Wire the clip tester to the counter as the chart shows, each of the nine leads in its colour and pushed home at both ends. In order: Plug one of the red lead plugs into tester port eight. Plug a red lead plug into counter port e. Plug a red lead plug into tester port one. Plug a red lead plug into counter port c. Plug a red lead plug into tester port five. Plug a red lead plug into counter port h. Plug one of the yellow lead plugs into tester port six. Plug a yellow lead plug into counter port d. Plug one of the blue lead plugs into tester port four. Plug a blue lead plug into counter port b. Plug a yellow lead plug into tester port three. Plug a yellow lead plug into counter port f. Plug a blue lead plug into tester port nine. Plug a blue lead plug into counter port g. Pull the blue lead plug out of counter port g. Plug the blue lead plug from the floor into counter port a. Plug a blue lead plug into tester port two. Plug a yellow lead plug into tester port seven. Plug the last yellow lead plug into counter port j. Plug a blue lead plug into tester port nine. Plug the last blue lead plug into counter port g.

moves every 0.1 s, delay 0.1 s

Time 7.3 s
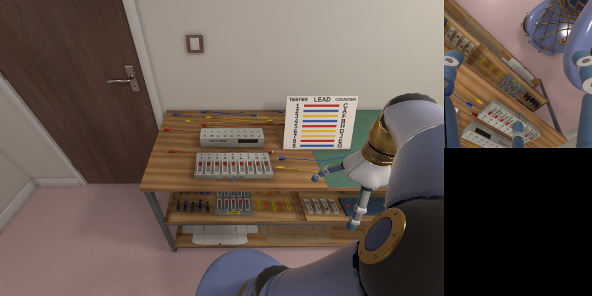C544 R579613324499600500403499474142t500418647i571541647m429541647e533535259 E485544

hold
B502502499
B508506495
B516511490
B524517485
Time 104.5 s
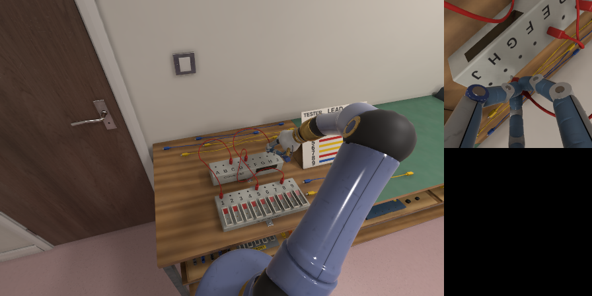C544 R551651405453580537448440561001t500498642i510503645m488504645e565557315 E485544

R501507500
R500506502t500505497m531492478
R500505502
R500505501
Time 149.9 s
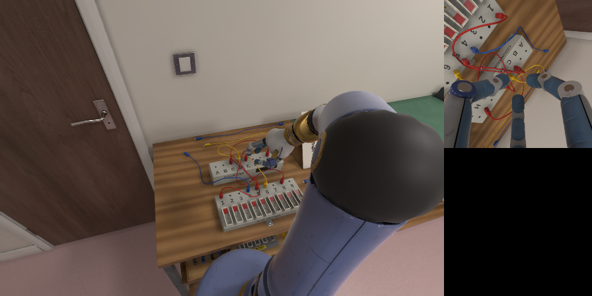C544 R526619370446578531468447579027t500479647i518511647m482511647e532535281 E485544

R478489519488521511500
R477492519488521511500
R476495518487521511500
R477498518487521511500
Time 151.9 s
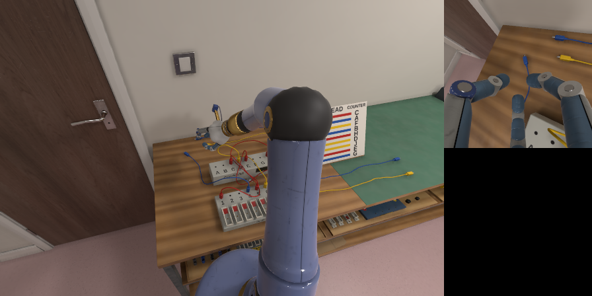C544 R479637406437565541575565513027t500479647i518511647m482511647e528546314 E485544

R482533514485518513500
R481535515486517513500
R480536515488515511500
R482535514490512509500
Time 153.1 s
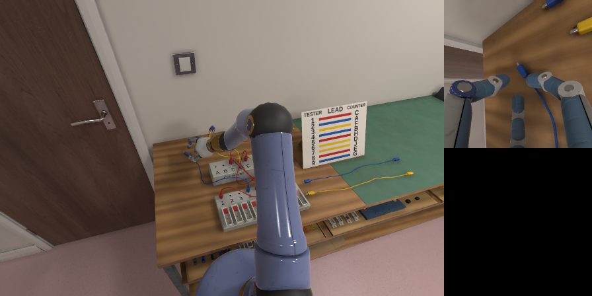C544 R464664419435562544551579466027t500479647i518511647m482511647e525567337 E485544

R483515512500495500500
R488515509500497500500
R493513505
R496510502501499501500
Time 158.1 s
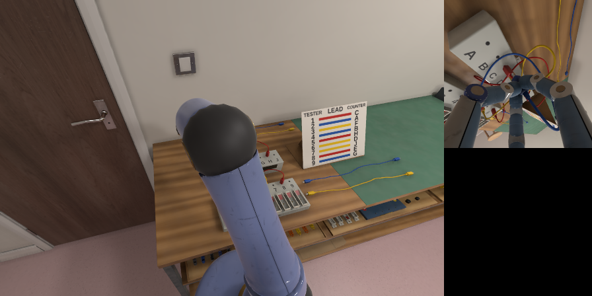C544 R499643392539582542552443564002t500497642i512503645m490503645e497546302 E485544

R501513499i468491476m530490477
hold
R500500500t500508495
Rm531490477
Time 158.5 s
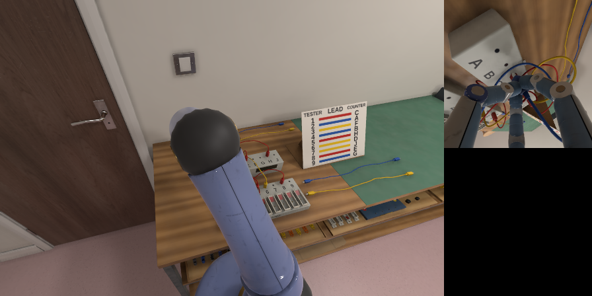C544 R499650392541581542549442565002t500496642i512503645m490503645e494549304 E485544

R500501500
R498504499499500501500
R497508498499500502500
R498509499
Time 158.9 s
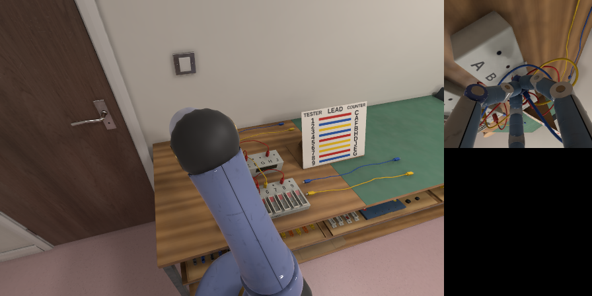C544 R499651392540582541549443565002t500496642i512503645m490503645e494549305 E485544

R499508499
R501506500499500500500t500507495
R502505500i467492476
R502505500t500507496m531490476
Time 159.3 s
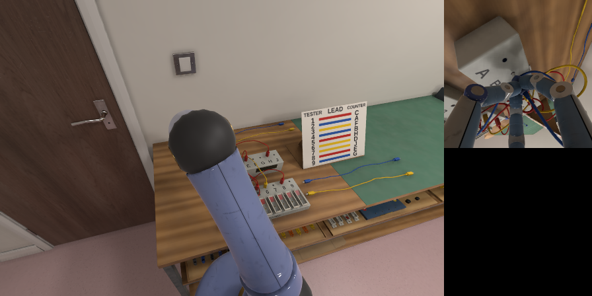C544 R499654391540582541550443566002t500496642i512503645m490502645e493551306 E485544

R500504500i468492476
Ri468492477m531491477
Rm530492478
R500501500i468492476
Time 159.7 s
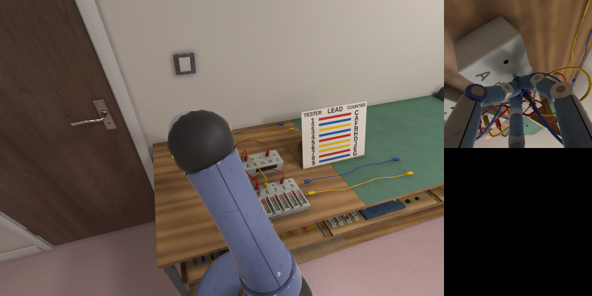C544 R499656391540582541550443566002t500496642i512504645m490503645e492551307 E485544

Rt500506496
hold
R500503501
R500505501t500506497
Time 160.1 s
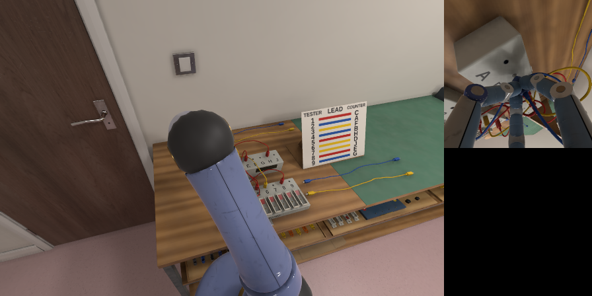C544 R499656391540582541550443566002t500497642i512504645m489503645e492551307 E485544

R500506500
R500507500t500505497
R500508501m531491478
R500508501
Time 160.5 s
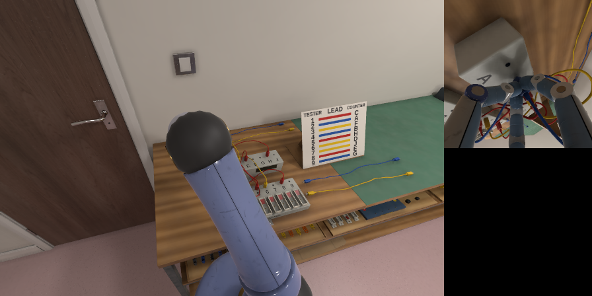C544 R499657392540582541550443566002t500497641i512504645m489503645e491552307 E485544

Rt500504498
Rm531491478
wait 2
R500503501t500502499i483494490m517494491
R500501501t500499500i499500500m501500500
R500501501i501500500m499500500
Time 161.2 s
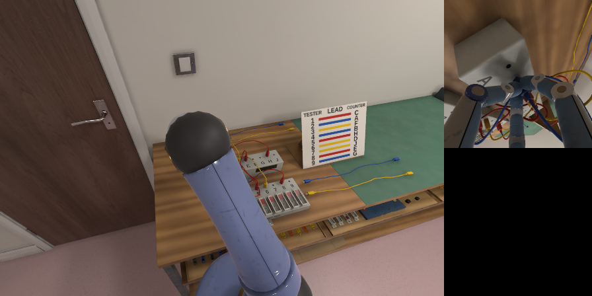C544 R499658392540582541550443566002t500497642i512505645m489504645e491552308 E485544

R500501501t500498500i501501500m499501500
R500500500t500498500i501501499m500501499
R500499500t500497500i502501499m499501499
R500497500t500490502i505504500m495505500
R499494499t500488504i505505501m494506501
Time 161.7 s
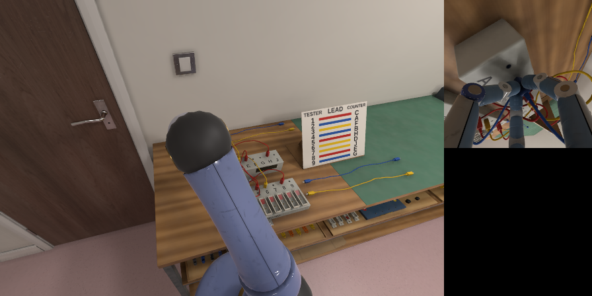C544 R499657391540582541550444566009t500494642i515506645m486505645e491552307 E485544

R497491497t500489504i503503502m496505502
R496489496t500493503m499502501
R497493497
R499497499t500498501i499500500
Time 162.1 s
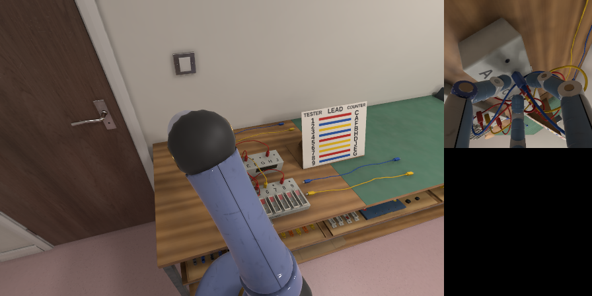C544 R497654390540582541550444566025t500481646i519510647m481511646e492550305 E485544

hold
hold
R495485495t500497500i502502500m498501500
R490469491500500501500t500496500i503502500m497502500
R490456493500503505500
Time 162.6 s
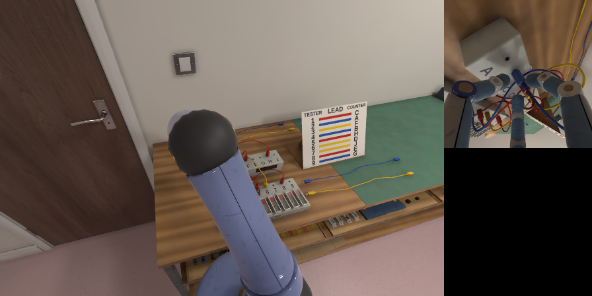C544 R496651389540582541550444566026t500479647i518510647m481511646e494549303 E485544

R492449499499507509500
R495448508498510514500
R499452515497513517500
R501460522496514519500
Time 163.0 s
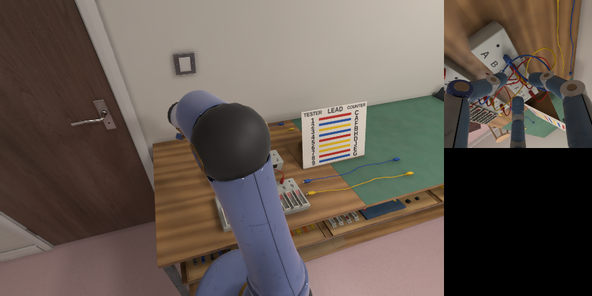C544 R492630389531588537563452562033t500476647i521512647m479512646e503542297 E485544

R502469527496514519500
R503481532497514519500
R503493535497514520500
R503505535497514520500
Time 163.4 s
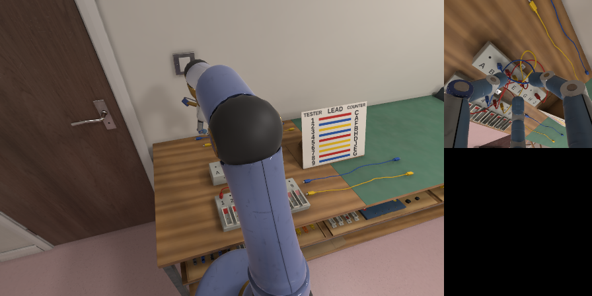C544 R492616399511596527585477548033t500476647i521512647m479512646e507544305 E485544

R504516533496515521500
R503523530496515522500
R503527527496515522500
R503530524495515522500
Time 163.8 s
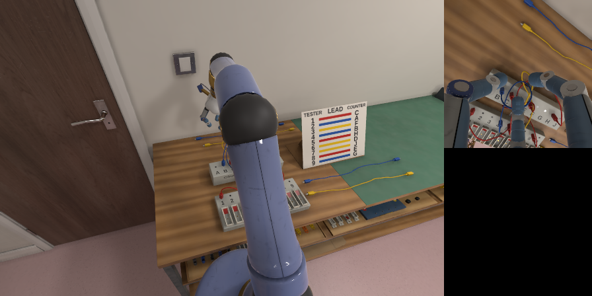C544 R492622413486597520596507528033t500476647i521512647m479512646e511552320 E485544

R503532523495515522500
R503534523495515522500
R503536523495514522500
R502538523494513522500
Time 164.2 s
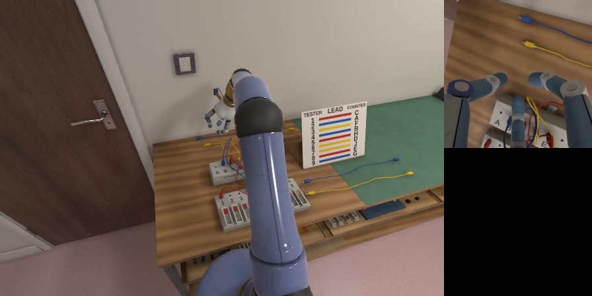C544 R492635424460590518592540505033t500476647i521512647m479512646e519562332 E485544

R500541523494512522500
R498542522495511520500
R496541520496509516500
R493536514497506510500
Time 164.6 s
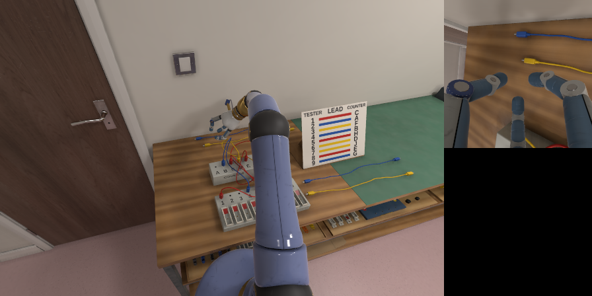C544 R491651434437576519574565486033t500476647i521512647m479512646e528577344 E485544

R491529508499503506500
R494517503
hold
hold
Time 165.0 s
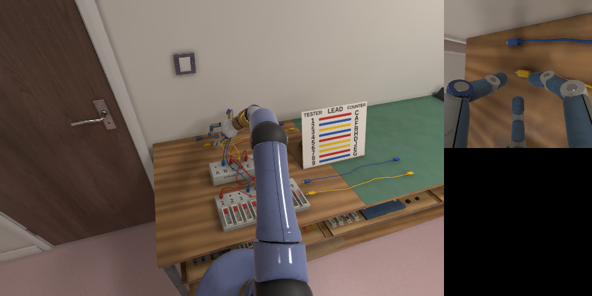C544 R488663438431569521566572480033t500476647i521512647m479512646e530588349 E485544

hold
R490507503
R481513505
R481517505
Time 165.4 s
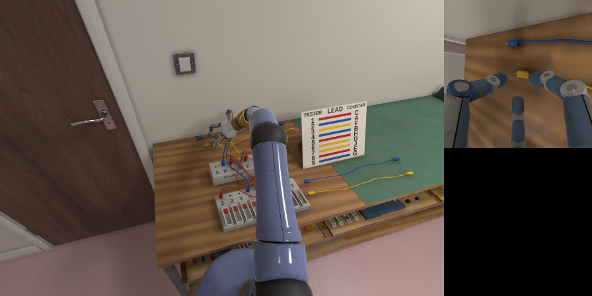C544 R487664439431569521566572480033t500476647i521512647m479512646e529590350 E485544

R487517504500499500500
R492515503
R497512501
R499506500
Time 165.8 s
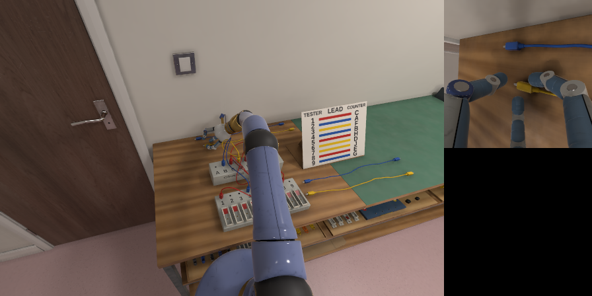C544 R480671440431569520567572481033t500476647i521512647m479512646e526597352 E485544

hold
hold
hold
Rt500505500i496498500m504498500
hold
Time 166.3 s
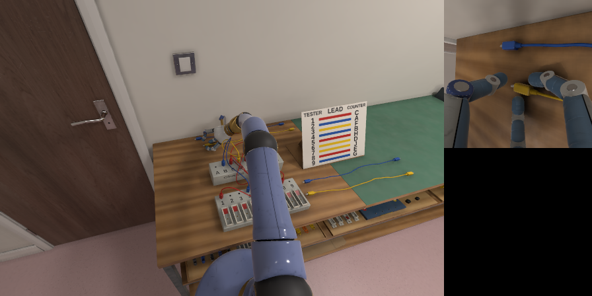C544 R480673440431569520566572481033t500476647i521512647m479512646e526598352 E485544

Rt500505500i496497500m504498500
Rt500505500i496497500m504497500
Rt500505500i496497500m504497500
Rt500505500i495498500m504497500
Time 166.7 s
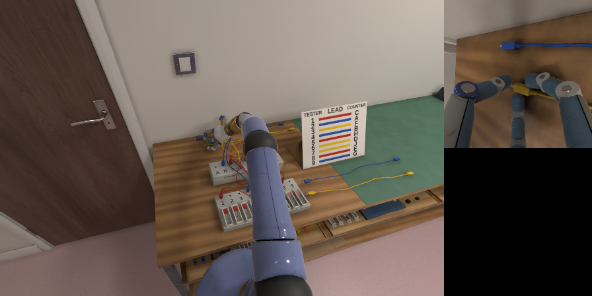C544 R480673440431569520566572481020t500483647i516509647m484509647e526598352 E485544

Rt500505500i495498500m505498500
Rt500505500i497499500m505498500
Rt500505497i492496496m507496496
Rt500511493i483490489m517491489
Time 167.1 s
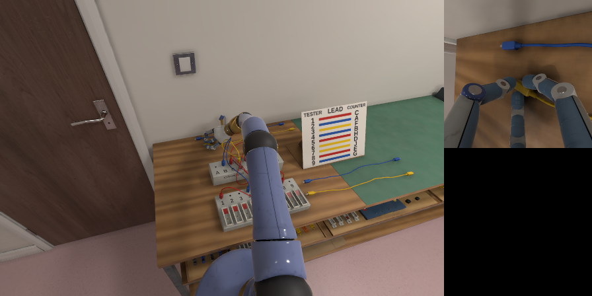C544 R480673440431569520566572481012t500489647i514507648m486507648e526598352 E485544

Rt500517489i474486481m525487481
Rt500515490i474487480m526488481
Ri473488480m528489480
Ri473489480
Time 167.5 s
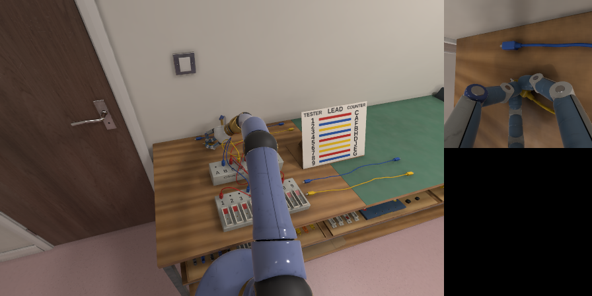C544 R480673440431569520566572481002t500497641i511502644m488502645e526598352 E485544

Rt500510493
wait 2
R500490500
R501479499
R503469494503497497500
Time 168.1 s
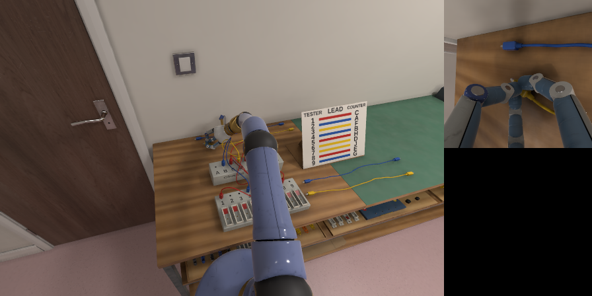C544 R480671440431569520566572481001t500497641i511502644m488502645e526597352 E485544

R506461488506493494500
R508457481508488491500
R510457477511483489500
R511461475512481488500
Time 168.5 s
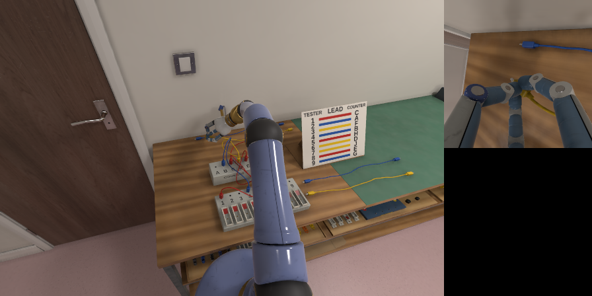C544 R483656436434573520573568493001t500497641i511502644m488502645e526582346 E485544

R511464475512480488500t500510494i472490480m528490479
R510467476512478488500
R510469477512477488500
R510470478512477489500
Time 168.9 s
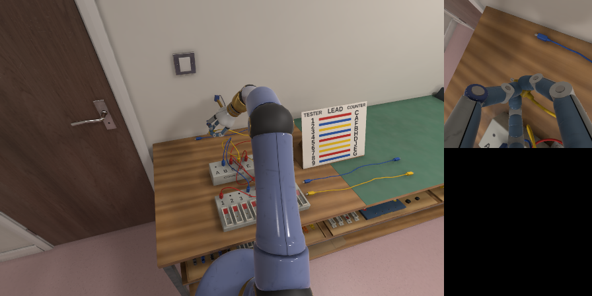C544 R488640425443580517581552528001t500498641i511503644m488502645e525566336 E485544

R510471479512476490500
R511474479511476491500
R511476478511476492500
R510477476511475493500t500509494i472490480m529491479
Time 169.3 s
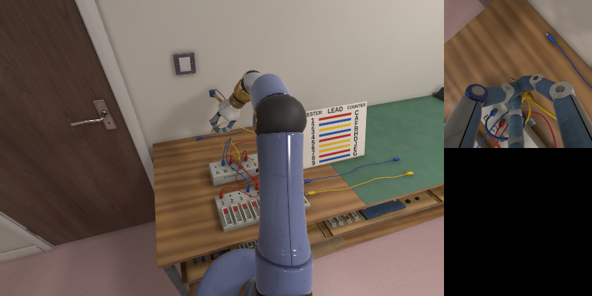C544 R493628416450585514571531563001t500498641i511503644m488502645e526556327 E485544

R511479475511475493500
R513482475511475494500
R513485473511474495500
R514488472512474495500
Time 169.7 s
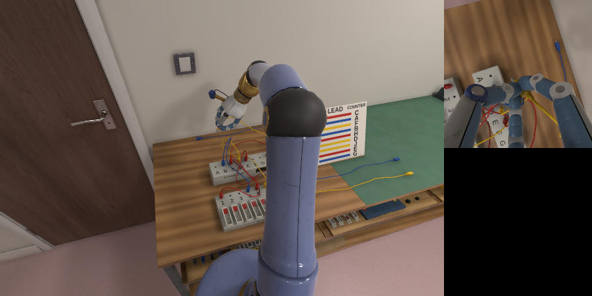C544 R498618405453587512545512589001t500498641i511503644m488502645e529548317 E485544

R513490471512475496500
R514494470511475497500
R515497470511474498500
R516501470512475499500
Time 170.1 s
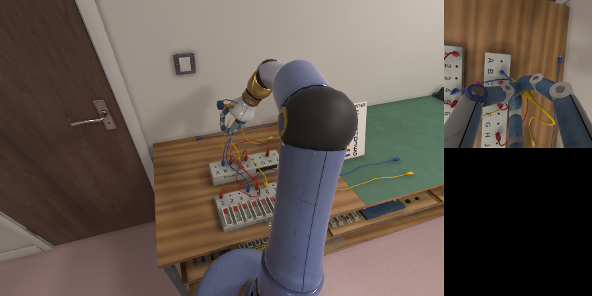C544 R504614392454588512509492599001t500498641i511503644m488502645e531542305 E485544

R516504469512475499500
R515509469512476500500i471491479m530491478
R514514471513477501500
R513520474513477501500
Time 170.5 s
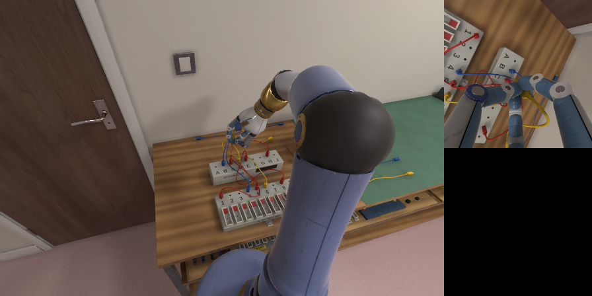C544 R510616379450586511473472592001t500498641i511503644m488502645e533538294 E485544

R512526477513477501500
R510532481513478502500
R508538485514479503500
R506543487515480503500
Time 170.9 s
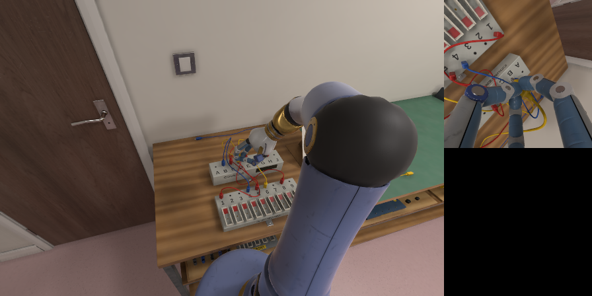C544 R515627369444582512446453570001t500498641i511503644m488502645e535537292 E485544

R505546489514482503500t500508495m531492478
R504545491512486502500
R503542493509490501500
R502534495504494501500
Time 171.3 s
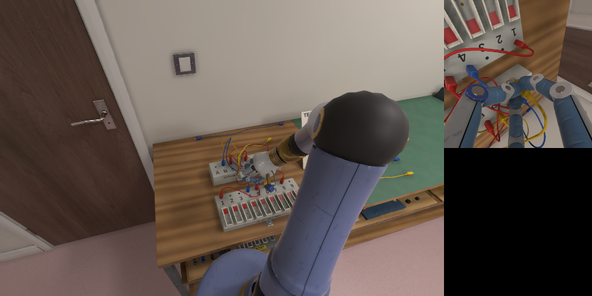C544 R517647364436576513434438543001t500498641i511503644m488503645e541541301 E485544

R501526497501498500500m531492477
R501514499t500512492i473487480m528488480
hold
R500500500
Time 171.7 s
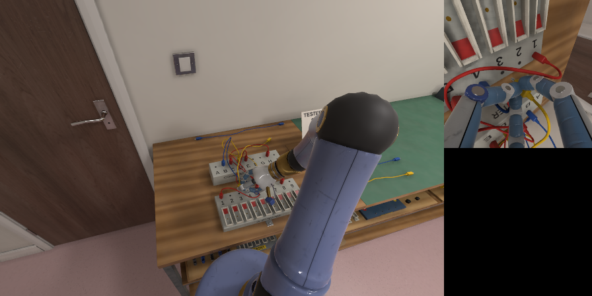C544 R518659363435575512433436537001t500498641i511503644m488503645e547546308 E485544

hold
Ri472488479
hold
hold
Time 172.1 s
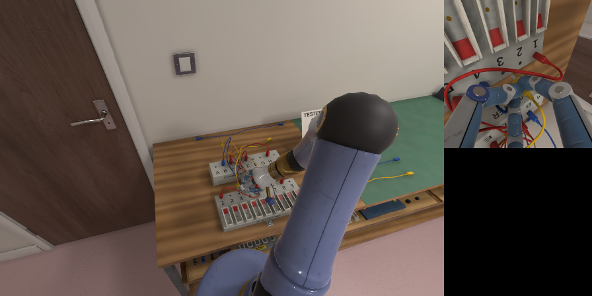C544 R518659363435575513433436537000t500500640i510503645m490498643e546546308 E485544

hold
hold
R501500500501500500500
R502504499506500498500
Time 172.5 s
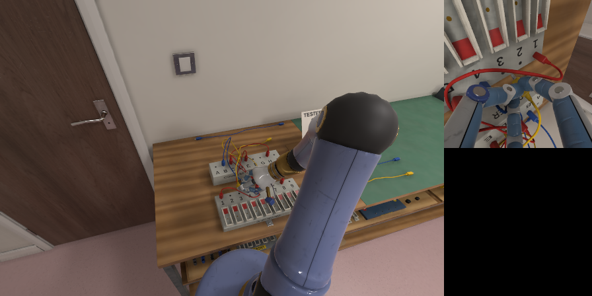C544 R518659363435575513432436537000t500500640i509503645m490498643e546546308 E485544

R503508498510500497500
R503509497508500498500
R502508498504500498500
R500506501
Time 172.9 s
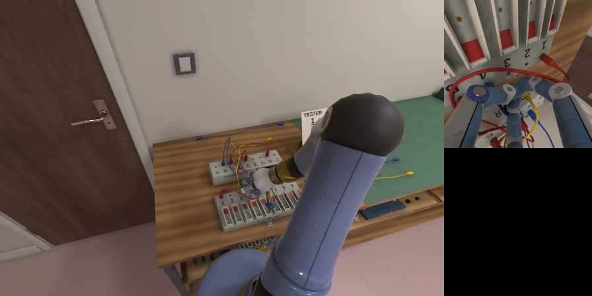C544 R519662363438575521431434530000t500500640i509503645m490498643e548545307 E485544

R498505502
R499505501m526493482
R500504499
R500503499t500510494
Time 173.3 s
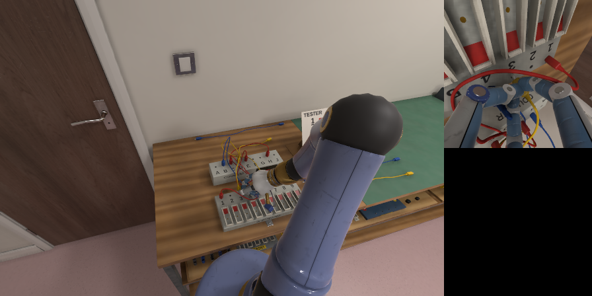C544 R519664363439576521430435529000t500500640i509504645m490498643e549546309 E485544

Ri474486480
Rt500509494
Rm526493483
R500501499499500499500t500508495i475487482m525494485
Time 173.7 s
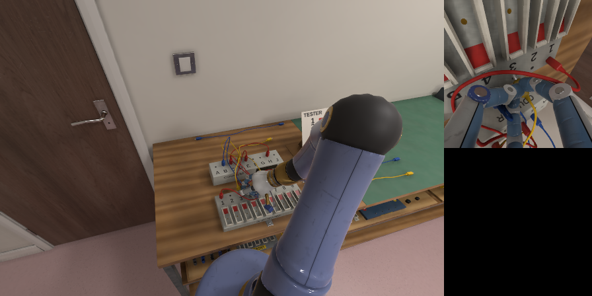C544 R519665363439576521430435529000t500501640i509504645m490498643e549547309 E485544

R500498500493500492500i476487482m524494485
R499495501487500485500t500507496i476487483
R497493503485500482500i477488484m523495486
R498493503487500483500t500506496i478489485m522495487
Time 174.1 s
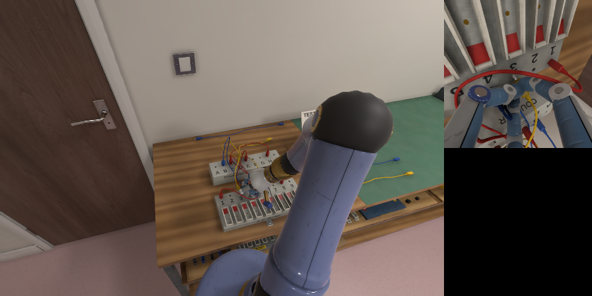C544 R519664363448584513423447535000t500501640i509504645m490498644e543544308 E485544

R499495502492500489500t500493504i496499498m504506500
Rt500499501i489495493m512501495
Rt500505497i482491488m518497490
Rt500505498i482492489
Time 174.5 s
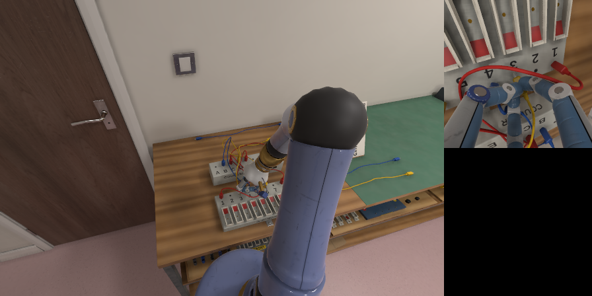C544 R519662363462592502416465540000t500499641i510504645m489499644e535543308 E485544

Rt500504498m518497490
R500499500t500503499i484492490m516495491
R499494502495502498500t500498500i489495493m511498494
R498488505489505494500t500488504i499501498m500504499
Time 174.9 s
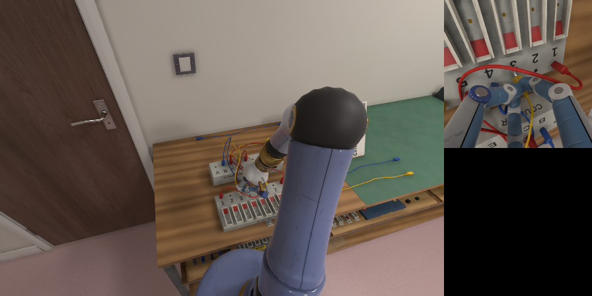C544 R519662363462593501416465541000t500500641i509504645m490499644e535543308 E485544

R497488508483508490500t500480505i508506501m494511502
R497492508479510487500t500480506i508507502m493512503
R497495509477511485500t500488503i507505502m494508502
R496496510477511484500
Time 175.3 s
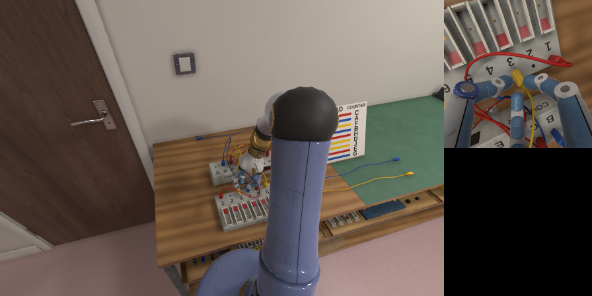C544 R518657366476595479419492558021t500481646i516509646m484509646e529546313 E485544

R496497511479511483500
R496497511481510483500
R497498506488506489500
R499500502495502496500
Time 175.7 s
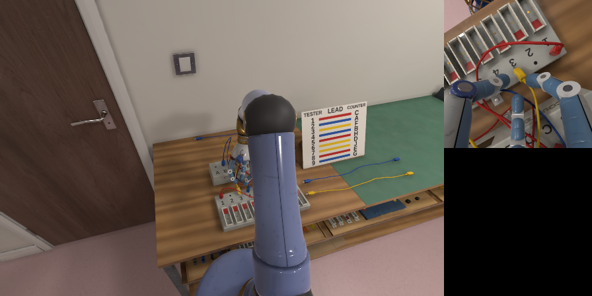C544 R517656369494588454431530566025t500479647i518510647m482510647e521557327 E485544

hold
R499500500
hold
hold
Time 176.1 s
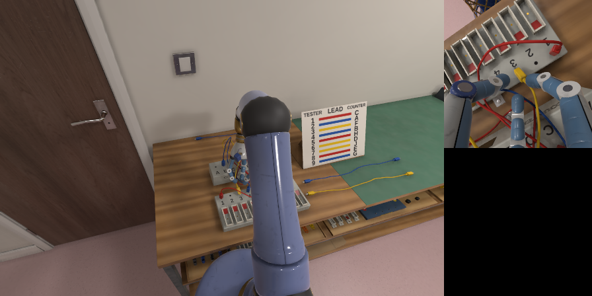C544 R516655369495587452432532566025t500479647i518510647m482510647e520559329 E485544

R498501495504505494500
R495502491509509487500
R494501490511511484500
R495501491512512484500
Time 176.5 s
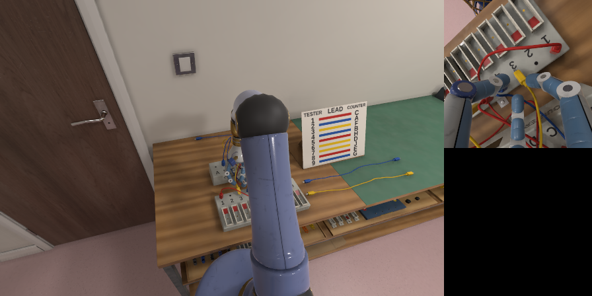C544 R515656367502591460443534574026t500479647i518510647m482510647e517555325 E485544

R497503493512513484500
R497505494512513485500
R497508496512511487500
R498511497511509489500
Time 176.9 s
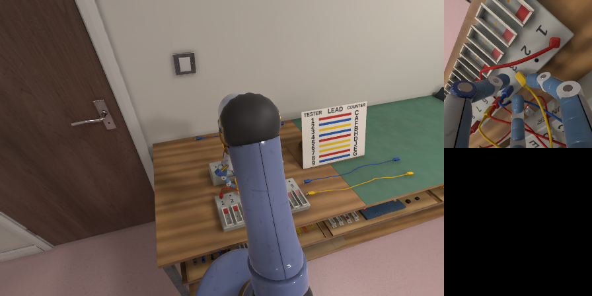C544 R514659364517595475466530589026t500479647i518510647m482510647e511550316 E485544

R500512498506505494500
R501512500502502498500
R501507501
hold
